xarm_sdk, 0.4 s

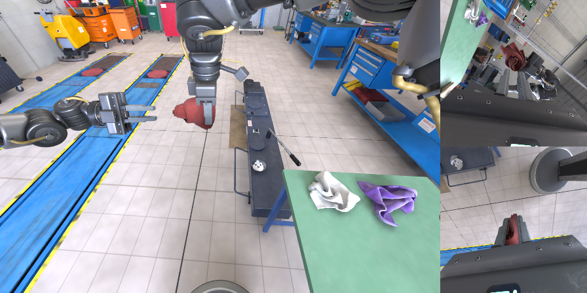R 529 33 1227, 0 0 -100, -100 0 0, 15. L 527 194 1242, 0 -100 0, 37 0 93, 17. Base. Head 0 45. Camera 129 0 1508, 71 0 -71, 0 -100 0
right.set_servo_cartesian([528.5, 33.0, 1226.5, 180.0, 0.2, -90.0])
right.set_gripper_position(118)
left.set_servo_cartesian([527.4, 193.8, 1242.2, 90.0, 21.8, 0.3])
left.set_gripper_position(133)
base.move(0.0, 0.0, 0.0)
head.move(0.0, 45.0)

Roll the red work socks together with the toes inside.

right.set_servo_cartesian([530.7, 33.0, 1225.5, 179.9, 0.2, -89.9])
right.set_gripper_position(103)
left.set_servo_cartesian([529.6, 193.9, 1241.1, 90.0, 21.9, 0.3])
base.move(5.4, 0.0, 0.0)
